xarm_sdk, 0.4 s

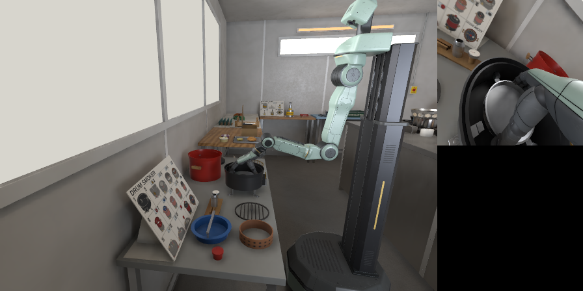R 591 87 84, 1 0 -100, 99 -11 1, 115, tips 20 -19 143, 27 135 142, 5 135 142, -16 134 141. Base. Camera 485 1312 597, 20 -95 -25, -98 -20 0
arm.set_servo_cartesian([590.8, 87.4, 83.6, 179.6, -0.2, 83.5])
arm.set_gripper_position(850)
arm.move_thumb(20.1, -18.8, 142.9)
arm.move_index(27.1, 135.2, 142.4)
arm.move_middle(5.3, 135.3, 142.4)
arm.move_ring(-16.0, 133.6, 141.1)
base.move(0.0, 0.0, 0.0)

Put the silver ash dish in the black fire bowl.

arm.set_servo_cartesian([590.5, 87.5, 63.7, 179.3, -0.2, 83.5])
arm.move_thumb(19.1, 4.2, 147.9)
arm.move_index(25.1, 114.2, 148.4)
arm.move_middle(6.0, 129.8, 144.0)
arm.move_ring(-16.0, 134.0, 141.2)
base.move(-0.1, 0.0, 0.0)
